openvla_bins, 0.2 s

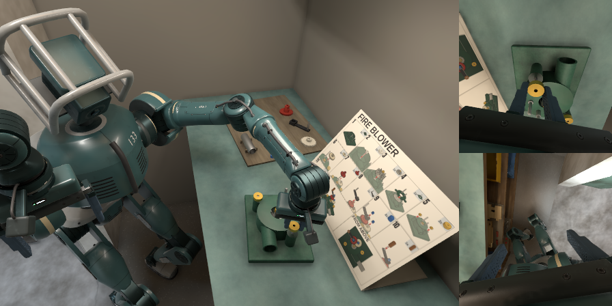R -293 138 489, -1 74 67, -81 39 -44, 110. L 171 189 729, 3 61 80, -98 -14 15, 27. Base. Camera 733, 1 -75 -67

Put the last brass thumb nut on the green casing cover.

128 128 128 128 128 128 255 128 128 128 127 128 128 0 128 128 128
